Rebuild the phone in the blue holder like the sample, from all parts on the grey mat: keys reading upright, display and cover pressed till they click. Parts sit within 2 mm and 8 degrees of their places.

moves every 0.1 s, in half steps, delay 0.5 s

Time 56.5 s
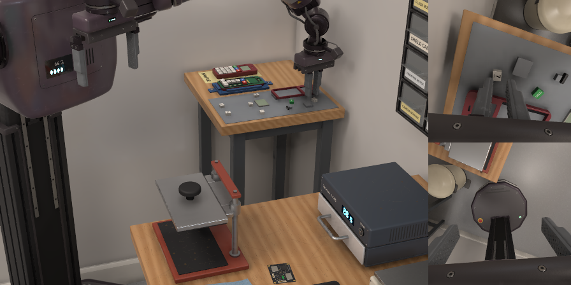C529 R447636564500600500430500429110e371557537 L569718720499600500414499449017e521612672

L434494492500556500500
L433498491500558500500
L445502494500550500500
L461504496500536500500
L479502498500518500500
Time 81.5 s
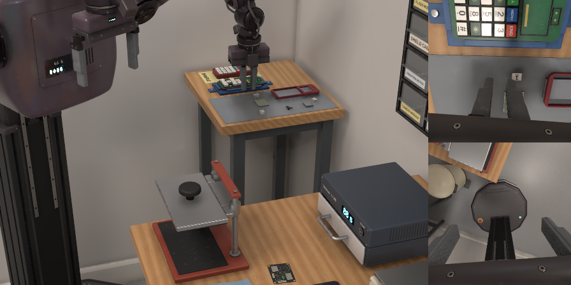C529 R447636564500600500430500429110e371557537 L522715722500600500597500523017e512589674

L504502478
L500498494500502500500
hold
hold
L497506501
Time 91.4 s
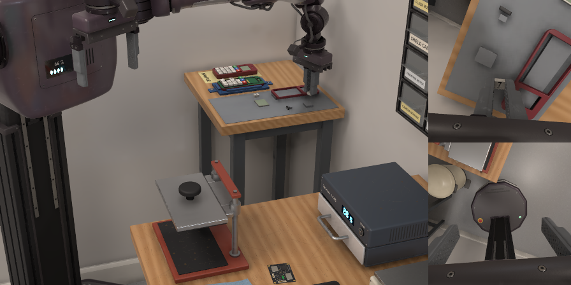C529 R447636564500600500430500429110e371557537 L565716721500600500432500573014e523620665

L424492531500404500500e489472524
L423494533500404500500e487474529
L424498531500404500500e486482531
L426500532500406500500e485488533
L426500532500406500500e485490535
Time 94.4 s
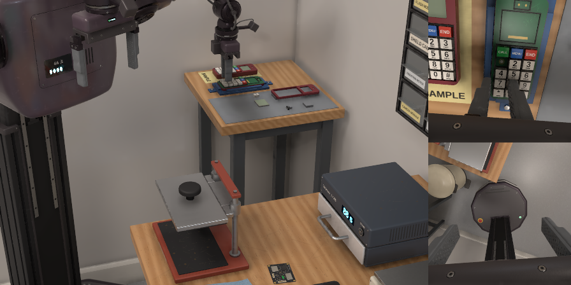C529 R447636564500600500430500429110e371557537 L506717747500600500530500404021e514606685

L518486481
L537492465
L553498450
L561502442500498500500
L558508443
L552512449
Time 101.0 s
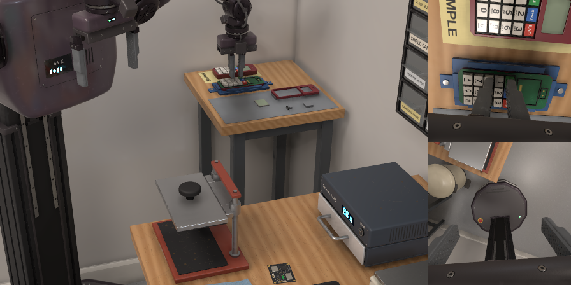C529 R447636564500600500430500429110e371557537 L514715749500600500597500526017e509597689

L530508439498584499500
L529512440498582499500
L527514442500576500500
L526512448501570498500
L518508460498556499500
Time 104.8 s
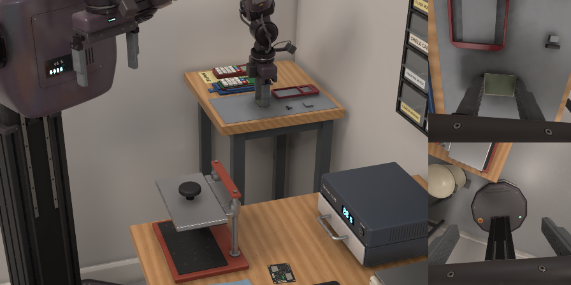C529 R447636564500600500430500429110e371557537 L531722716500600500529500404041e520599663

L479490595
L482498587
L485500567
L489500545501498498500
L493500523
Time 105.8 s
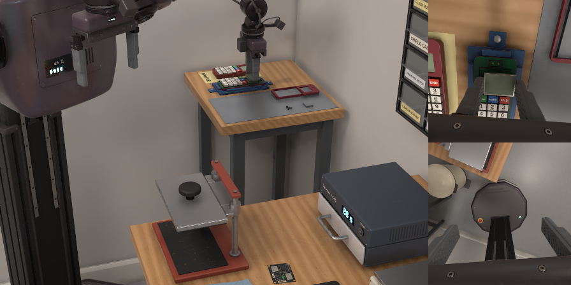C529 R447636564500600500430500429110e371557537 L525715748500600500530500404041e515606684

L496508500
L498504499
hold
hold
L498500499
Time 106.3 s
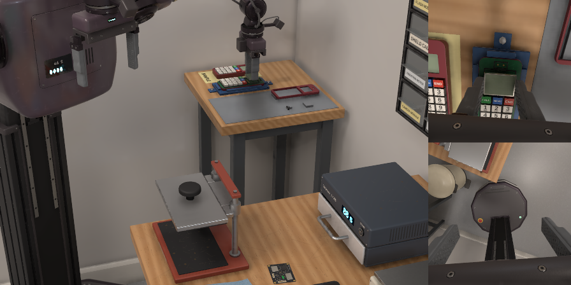C529 R447636564500600500430500429110e371557537 L525716749500600500530500405041e514607685

L497502501
L497502501
L498502499500500500510
L496500499500500500507
hold
hold
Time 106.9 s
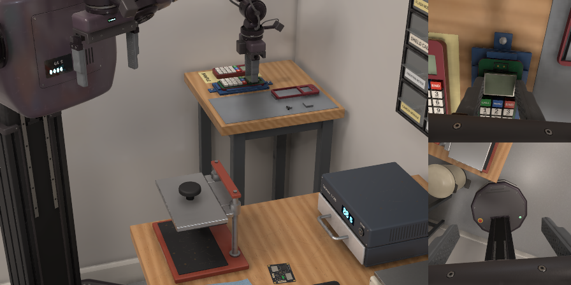C529 R447636564500600500430500429110e371557537 L525717749500600500530500405041e514608685

hold
hold
hold
hold
hold
L498492499
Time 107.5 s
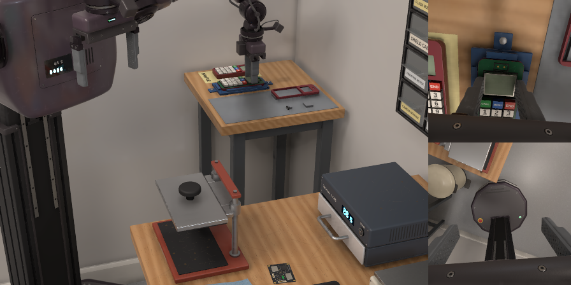C529 R447636564500600500430500429110e371557537 L525718749500600500530500405041e514608686

L498488499500500500470
hold
hold
L497498501
hold
L498502499
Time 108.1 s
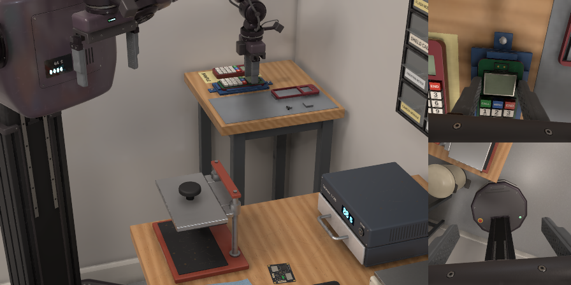C529 R447636564500600500430500429110e371557537 L525718749500600500530500405048e514608685

L498506499
L497508501
L497510501
L497516501
L498520499
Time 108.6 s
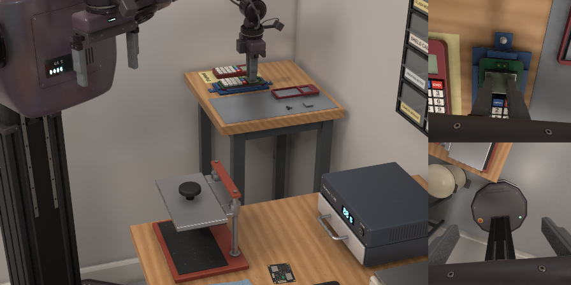C529 R447636564500600500430500429110e371557537 L525717749500600500530500405018e514607685

hold
L496520499
hold
hold
L498500499
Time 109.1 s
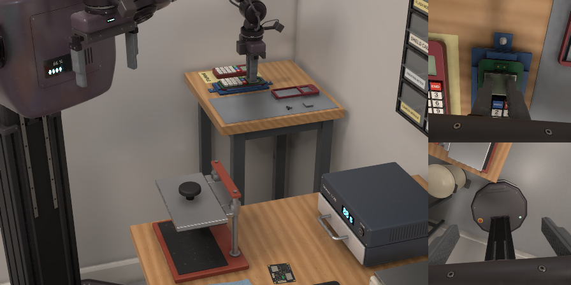C529 R447636564500600500430500429110e371557537 L525718749500600500530500405018e514608686

L500484496499500497507
L510474478505502487500
L522472453508502473500
L535478430512502462500
L544486418513502454500e504452444
L550494414515502448500
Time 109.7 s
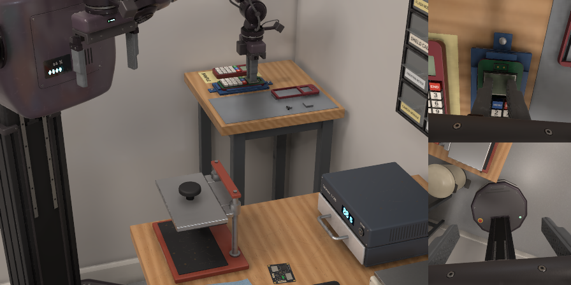C529 R447637564500600500430500429110e372557537 L525718749500600500530500405018e514608686

L551500412516502446500
L547504415515502448500
L543506420513502449500
L537512431511502453500
L530516445511500461500
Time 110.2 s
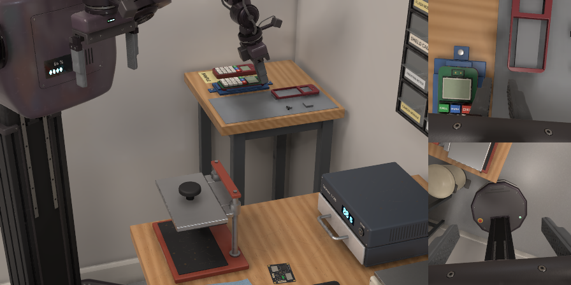C529 R447636564500600500430500429110e371557537 L536713730537592511528500404025e516596670

L521514461509500471500
L513510477505500481500
L504506491502500490500
L499500497
hold
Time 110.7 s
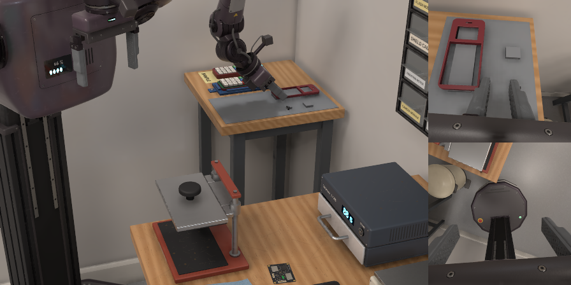C529 R447636564500600500430500429110e371557537 L547715711570568519526500404025e516595672

hold
L499504502
L501510503
L500510500
L498508499
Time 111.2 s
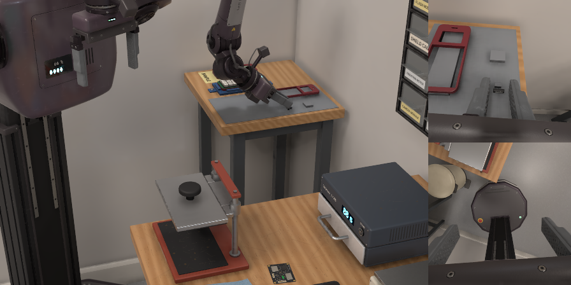C529 R447636564500600500430500429110e371557537 L549718706578559521527500404025e516601678

L498504499
hold
L497498501
L497498501500498500486
hold
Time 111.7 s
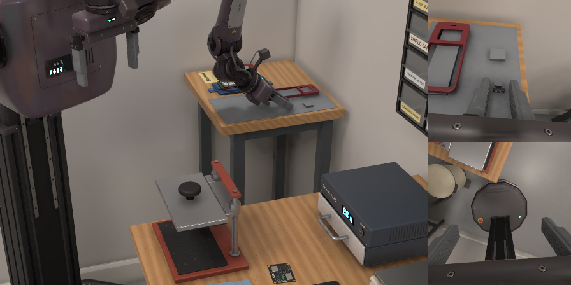C529 R447636564500600500430500429110e371557537 L550720706578559521526500404025e516603679

hold
hold
hold
hold
L498498499500500500495
hold
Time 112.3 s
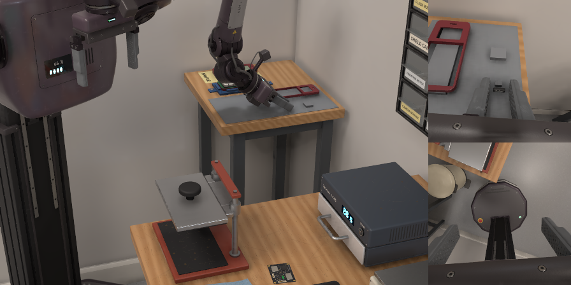C529 R447636564500600500430500429110e371557537 L550720706578559522527500404024e516603680

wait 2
L496494500498502506500
L496490500495502513500
L493488502493500523500
L489490502492498531500
L485492505490498537500
L483496504489498539500e492462465
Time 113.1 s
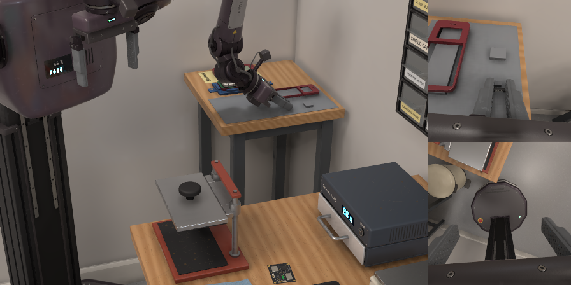C529 R447636564500600500430500429110e371557537 L550720706578559522527500404015e515603680

L483498504489498541500e494472472
L485500507489498541500
L483502504489498541500
L484504502487498540500
L485506501487500540500
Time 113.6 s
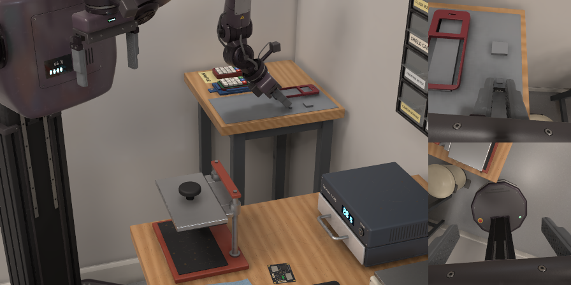C529 R447636564500600500430500429110e371557537 L548718707562577517527500404015e515592671

L487506501488500538500
L489508500490500532500
L494508500492500527500
L496506500494500517500
L496504500498500506510
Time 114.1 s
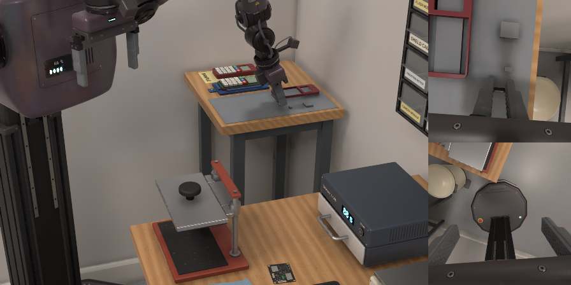C529 R447636564500600500430500429110e371557537 L545719708528596509529500404015e514588665

L496502499500500500507
hold
L498498499
hold
hold
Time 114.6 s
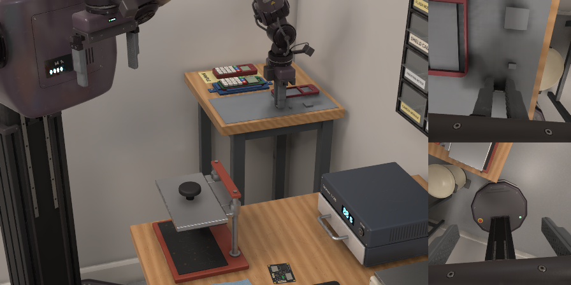C529 R447636564500600500430500429110e371557537 L543721708500600500529500404015e516592667

hold
hold
L496498500
L494500500500502500489
hold
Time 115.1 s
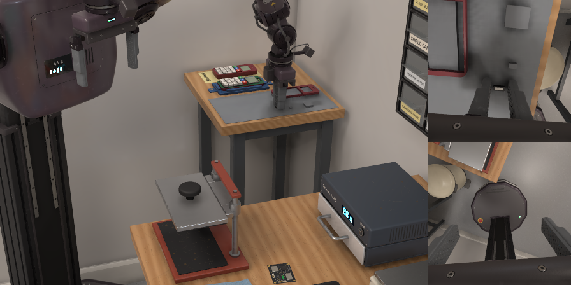C529 R447636564500600500430500429110e371557537 L543722708500600500529500404022e516592667

hold
hold
hold
hold
hold
L498498499500500500495
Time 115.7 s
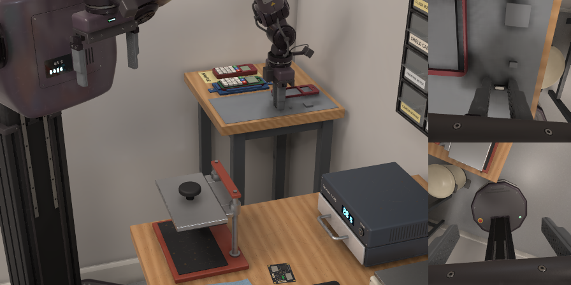C529 R447636564500600500430500429110e371557537 L543722708500600500528500404022e516593667

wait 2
L498486499
L496474505
L489472528
L481480555
L476484581
L474484595
L473486599500498500500
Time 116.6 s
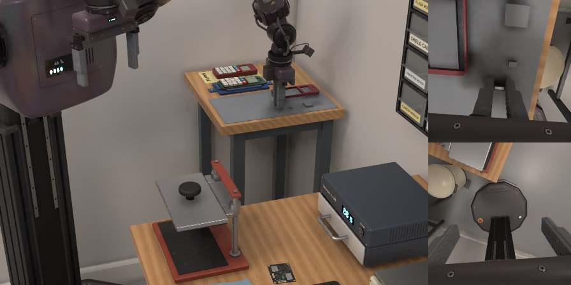C529 R447636564500600500430500429110e371557537 L543720708500600500528500404015e516592667

L472490596
L472494590
L476500581
L480502563
L487502544
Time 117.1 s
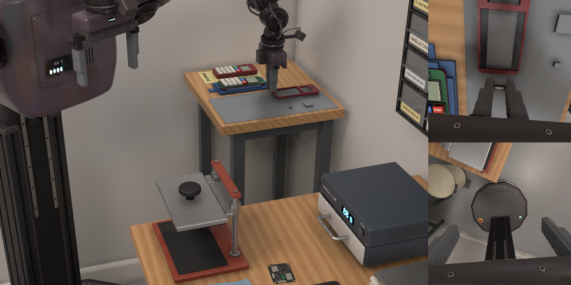C529 R447636564500600500430500429110e371557537 L538715728500600500529500404015e514593674

L493500523
L495498507
hold
hold
L498504499
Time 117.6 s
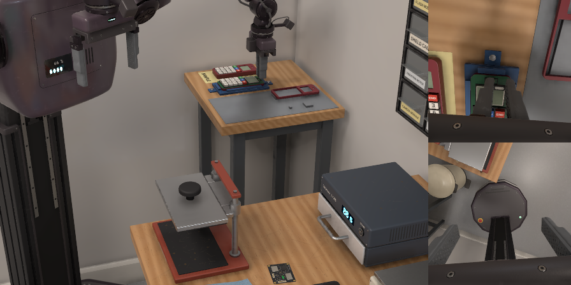C529 R447636564500600500430500429110e371557537 L532715749500600500529500404015e511602688

L498510499
L498510499
L498506499
hold
hold
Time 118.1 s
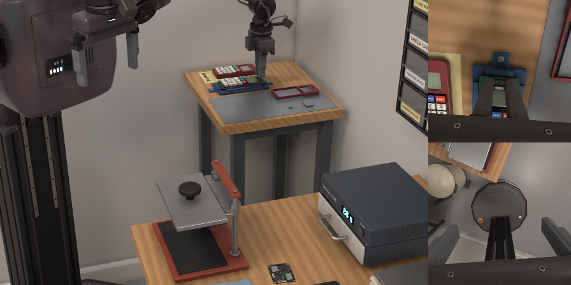C529 R447636564500600500430500429110e371557537 L532715751500600500529500404015e510603690

hold
L497500501
hold
L497500501
L497500501500498500510
L496500499500498500507
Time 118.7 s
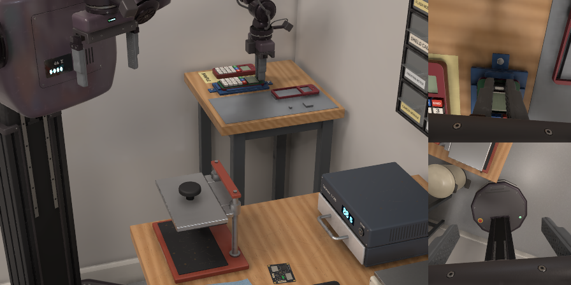C529 R447636564500600500430500429110e371557537 L532718751500600500529500404015e510604691

L496498499
hold
hold
hold
hold
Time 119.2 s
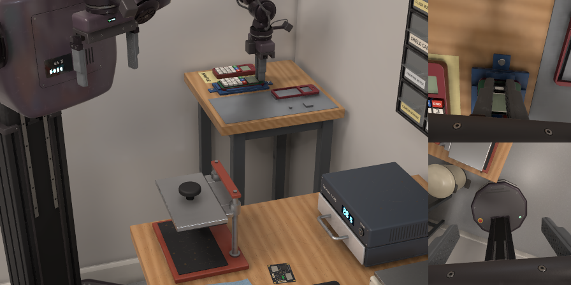C529 R447636564500600500430500429110e371557537 L532718751500600500530500405015e510605691

hold
L498490499
L501480496501500498540
L520482482500500500540e499482491
L541490464500500500540
L562494451500500500540
L571496443500500500540
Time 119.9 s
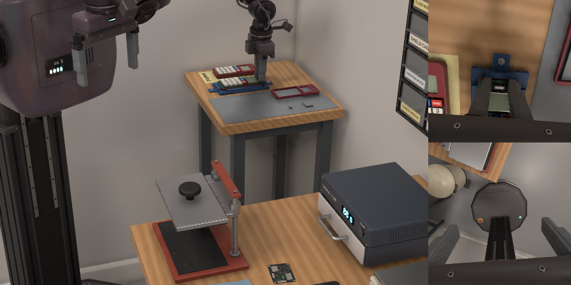C529 R447636564500600500430500429110e371557537 L532718751500600500530500405022e510605691

L571502443500500500527
L562506449
L547506460
L532504473
L514502486
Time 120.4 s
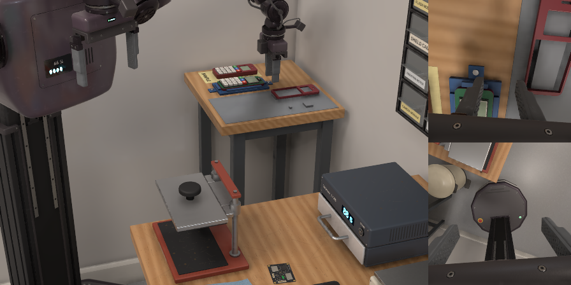C529 R447636564500600500430500429110e371557537 L542715742500600500530500405049e511600687

L502498494499502497500
hold
L497498501
L497498501500500500500
hold
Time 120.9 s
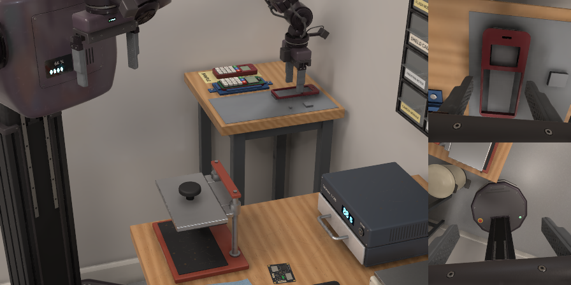C529 R447636564500600500430500429110e371557537 L556717731499600500530500405069e514601683

L498506499
L497514501500498500500
L497514501
L497508501
hold
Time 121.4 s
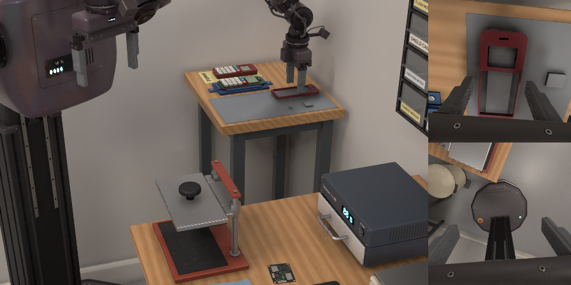C529 R447636564500600500430500429110e371557537 L557717731500600500530500404069e514601683

hold
L498498499500500500485
hold
hold
hold
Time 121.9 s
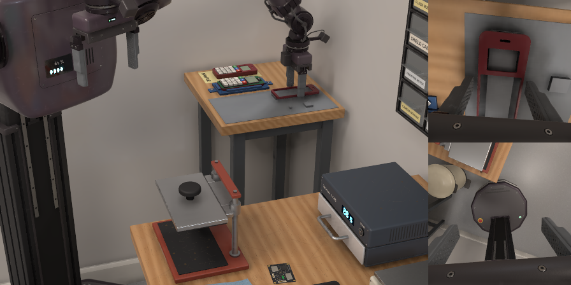C529 R447636564500600500430500429110e371557537 L557720731500600500530500405069e514603684

hold
L496498499
hold
L498498499500500500493
L498498499500500500504
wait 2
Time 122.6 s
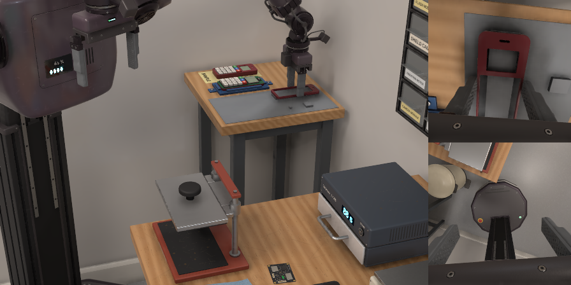C529 R447636564500600500430500429110e371557537 L557720731500600500530500405059e514603684

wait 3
L497486501
L493474502
L471470508
L446474518
L424484527
L410492534
L405496536
L405498535500502500500
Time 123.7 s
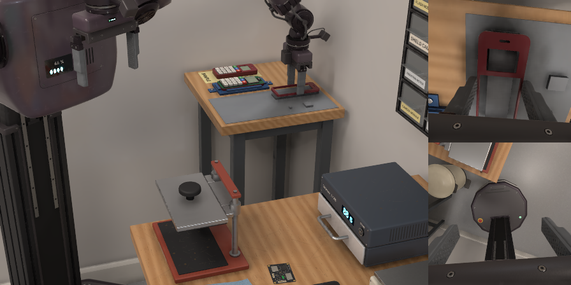C529 R447636564500600500430500429110e371557537 L556718731500600500530500405059e514602683

L409502530
L418502529
L438502523
L456502515
L476500508
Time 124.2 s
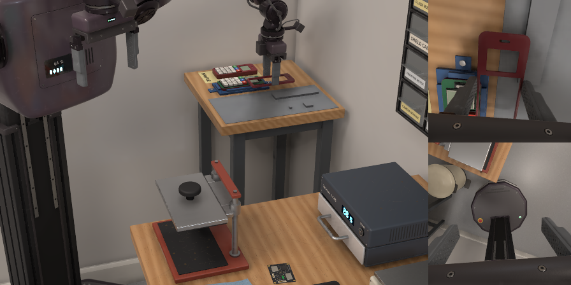C529 R447636564500600500430500429110e371557537 L536714739500600500530500405059e512597683

L490498503
hold
hold
L498504499
L498510499
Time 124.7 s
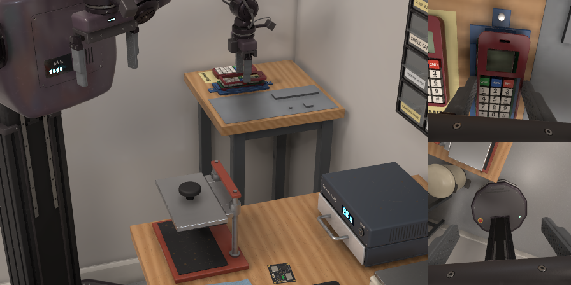C529 R447636564500600500430500429110e371557537 L518715746500600500530500404059e511599686

L498508499
L497504501
hold
hold
L498498499
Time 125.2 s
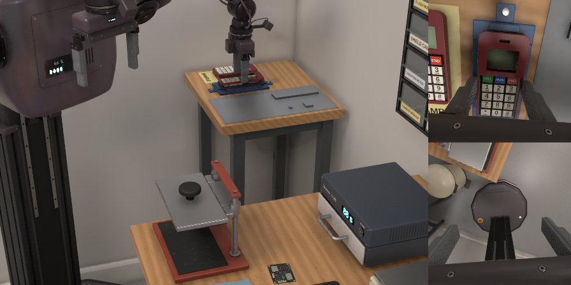C529 R447636564500600500430500429110e371557537 L517716746500600500530500404059e511599686

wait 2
L498500499
L498502499
L497502501
L497504501
L498506499
L498510499
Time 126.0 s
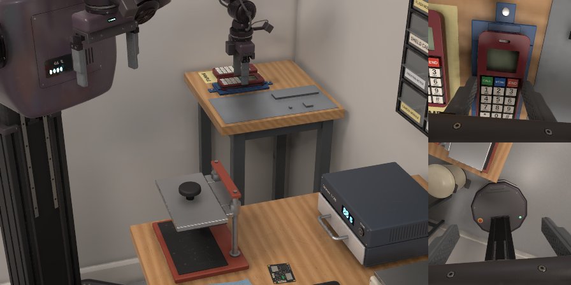C529 R447636564500600500430500429110e371557537 L517717746500600500530500404059e511600687

L498516499
L498522499
hold
hold
L498510499e497498503
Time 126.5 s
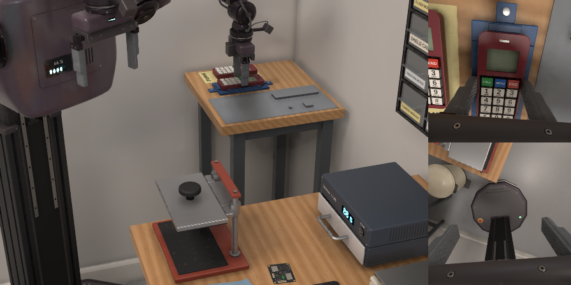C529 R447636564500600500430500429110e371557537 L517718746500600500530500404059e511601687

L498500499498500499510e496492500
L498498499
hold
hold
hold
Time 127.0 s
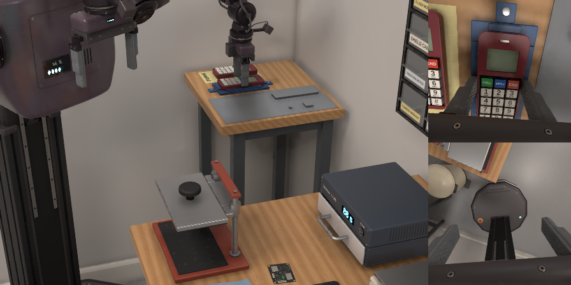C529 R447637564500600500430500429110e372557537 L517718746500600500530500404059e511601688

L496496499
hold
L498486499
L500472500500500500526
L504448501
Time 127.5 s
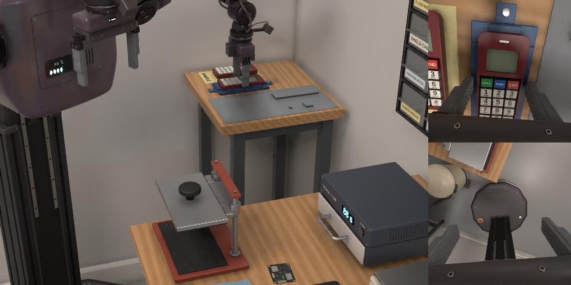C529 R447636564500600500430500429110e371557537 L517718746500600500530500404069e511600688

L507426503
L513410505
L513406505
L511422504
L507446505
